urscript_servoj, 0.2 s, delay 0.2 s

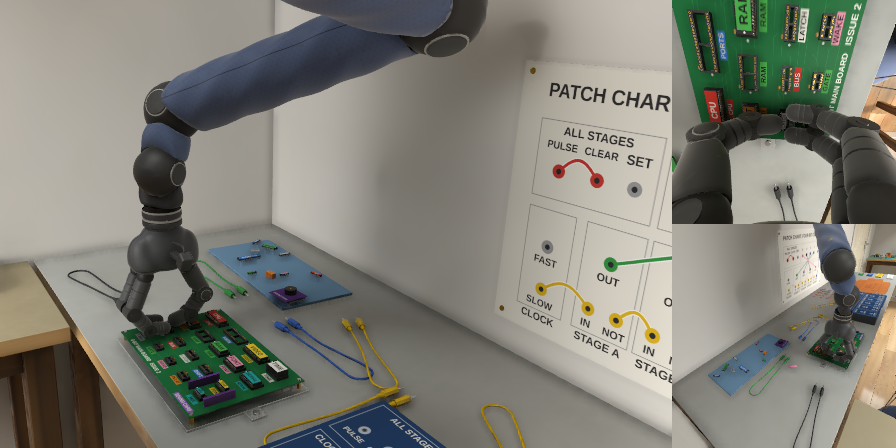R joints 78 42 -112 121 -68 -24 29, 531 -194 23, 1 0 -100, -73 68 -1, 2, tips 0 -13 156, 15 11 159, -15 11 158. Torso joints 840. Camera -346 -635 507, 94 18 -30, 20 -98 4
servoj([1.3568, 0.7397, -1.9626, 2.1140, -1.1803, -0.4219, 0.5024])
rq_move(251)
set_thumb([0.000, -0.013, 0.156])
set_index([0.015, 0.011, 0.159])
set_middle([-0.015, 0.011, 0.158])
set_torso([0.840])

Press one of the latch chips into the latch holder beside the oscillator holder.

servoj([1.3628, 0.7433, -1.9555, 2.1244, -1.1929, -0.4106, 0.5124])
rq_move(250)
set_thumb([0.000, -0.015, 0.156])
set_index([0.015, 0.013, 0.158])
set_middle([-0.015, 0.013, 0.158])
set_torso([0.839])
